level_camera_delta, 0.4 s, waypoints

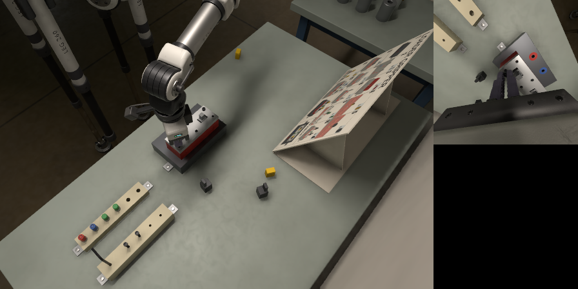R -113 700 421, 0 100 0, -34 0 94, 8. Base. Camera 823, -1 87 50, 100 2 0

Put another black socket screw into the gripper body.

R500511500500500500492 B500500500
